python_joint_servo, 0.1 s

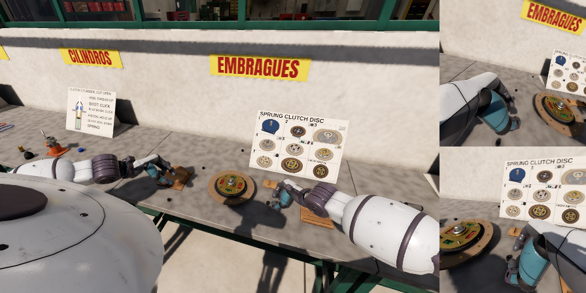R joints 132 71 -117 117 63 -30 76, 708 -250 34, 2 53 -85, 100 -7 -2, 11, tips 24 36 133, 26 81 135, 9 54 92. L joints 100 75 -75 130 52 -39 95, 667 181 121, 13 -69 -71, -98 -19 0, 15, tips 22 -33 153, 23 -83 155, 8 -55 92. Torso joints 368. Base. Camera 113 -175 704, 80 20 -57, 23 -97 -2
right.servo_j([2.295, 1.245, -2.033, 2.048, 1.096, -0.517, 1.331])
right.gripper.move(0.011)
right.move_thumb(0.024, 0.036, 0.133)
right.move_index(0.026, 0.081, 0.135)
right.move_middle(0.009, 0.054, 0.092)
left.servo_j([1.738, 1.308, -1.308, 2.263, 0.908, -0.676, 1.660])
left.gripper.move(0.015)
left.move_thumb(0.022, -0.033, 0.153)
left.move_index(0.023, -0.083, 0.155)
left.move_middle(0.008, -0.055, 0.092)
torso.move(0.368)
base.move(0.000, 0.000, 0.000)

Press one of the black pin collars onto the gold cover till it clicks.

right.servo_j([2.270, 1.235, -2.048, 2.041, 1.040, -0.493, 1.374])
right.gripper.move(0.012)
right.move_index(0.026, 0.080, 0.135)
right.move_middle(0.009, 0.054, 0.093)
left.servo_j([1.732, 1.307, -1.310, 2.262, 0.901, -0.672, 1.663])
left.gripper.move(0.014)
left.move_thumb(0.022, -0.034, 0.153)
left.move_middle(0.008, -0.055, 0.093)
torso.move(0.371)
